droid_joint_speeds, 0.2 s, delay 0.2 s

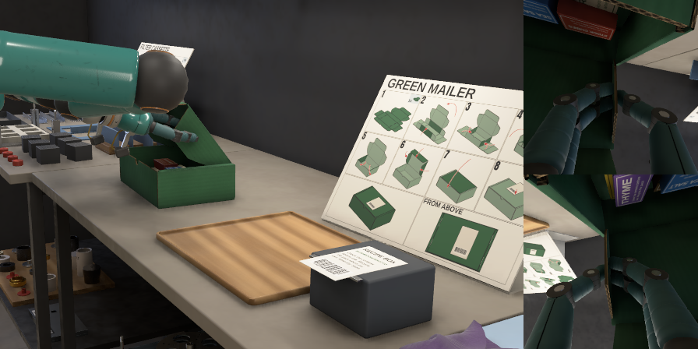R joints 88 43 -85 128 10 -107 24, 518 -90 138, 93 -13 -34, 18 98 11, 0, tips 0 -10 144, 12 4 144, -12 5 144. L joints 70 49 -69 131 0 -99 7, 524 121 134, 94 7 -35, -11 99 -11, 0, tips 0 12 144, 12 -2 144, -12 -2 144. Torso joints 466. Base. Camera -77 -1351 385, 51 83 -23, 86 -52 1

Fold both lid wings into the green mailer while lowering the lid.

[-0.01, -0.01, -0.03, -0.01, -0.05, -0.02, 0.02, 1.00, 0.000, 0.000, 0.000, 0.000, 0.000, 0.000, 0.000, 0.000, 0.000, -0.02, -0.01, -0.01, 0.00, -0.05, -0.01, 0.02, 1.00, 0.000, 0.000, 0.000, 0.000, 0.000, 0.000, 0.000, 0.000, 0.000, 0.000, 0.000, 0.000, 0.00]
